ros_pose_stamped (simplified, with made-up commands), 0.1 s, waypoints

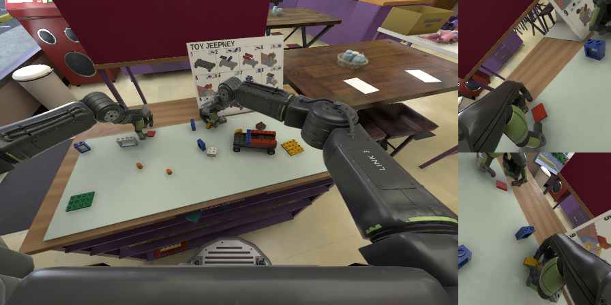R 609 86 15, 0 -1 -100, 62 79 -1, 5, tips 17 32 107, 18 59 108, 7 44 68, -10 41 60, -21 40 54. L 557 334 24, 0 0 -100, -100 1 0, 29, tips 16 -17 107, 16 -77 108, 6 -44 74, -10 -40 66, -22 -39 60. Base. Head 0 52. Camera 98 2 475, 61 0 -79, 0 -100 0
right_pose: {position: {x: 0.6089, y: 0.0856, z: 0.0155}, orientation: {x: 0.326, y: 0.945, z: -0.006, w: 0.001}}
right_gripper: {position: 0.0045}
right_thumb: {thumb_x: 0.0173, thumb_y: 0.0320, thumb_z: 0.1066}
right_index: {index_x: 0.0181, index_y: 0.0594, index_z: 0.1082}
right_middle: {middle_x: 0.0066, middle_y: 0.0436, middle_z: 0.0679}
right_ring: {ring_x: -0.0097, ring_y: 0.0408, ring_z: 0.0604}
right_little: {little_x: -0.0213, little_y: 0.0403, little_z: 0.0544}
left_pose: {position: {x: 0.5568, y: 0.3341, z: 0.0236}, orientation: {x: 0.702, y: -0.712, z: -0.001, w: 0.001}}
left_gripper: {position: 0.0287}
left_thumb: {thumb_x: 0.0159, thumb_y: -0.0167, thumb_z: 0.1066}
left_index: {index_x: 0.0161, index_y: -0.0772, index_z: 0.1078}
left_middle: {middle_x: 0.0064, middle_y: -0.0437, middle_z: 0.0744}
left_ring: {ring_x: -0.0100, ring_y: -0.0404, ring_z: 0.0661}
left_little: {little_x: -0.0217, little_y: -0.0390, little_z: 0.0595}
base: {forward: 0.0000, left: 0.0000, turn_left: 0.000}
head: {pan: 0.000, tilt: 0.908}

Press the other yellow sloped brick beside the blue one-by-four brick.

right_pose: {position: {x: 0.6091, y: 0.0854, z: 0.0300}, orientation: {x: 0.326, y: 0.945, z: -0.006, w: 0.001}}
right_gripper: {position: 0.0000}
right_thumb: {thumb_x: 0.0183, thumb_y: 0.0365, thumb_z: 0.1037}
right_index: {index_x: 0.0191, index_y: 0.0543, index_z: 0.1050}
right_middle: {middle_x: 0.0057, middle_y: 0.0436, middle_z: 0.0685}
right_ring: {ring_x: -0.0097, ring_y: 0.0417, ring_z: 0.0609}
right_little: {little_x: -0.0204, little_y: 0.0399, little_z: 0.0551}
left_pose: {position: {x: 0.5569, y: 0.3339, z: 0.0236}, orientation: {x: 0.702, y: -0.712, z: -0.002, w: 0.001}}
left_gripper: {position: 0.0292}
left_thumb: {thumb_x: 0.0155, thumb_y: -0.0161, thumb_z: 0.1065}
left_index: {index_x: 0.0161, index_y: -0.0772, index_z: 0.1079}
left_middle: {middle_x: 0.0065, middle_y: -0.0438, middle_z: 0.0738}
left_ring: {ring_x: -0.0101, ring_y: -0.0405, ring_z: 0.0661}
left_little: {little_x: -0.0210, little_y: -0.0392, little_z: 0.0581}
base: {forward: 0.0004, left: 0.0000, turn_left: -0.001}
head: {pan: -0.004, tilt: 0.904}
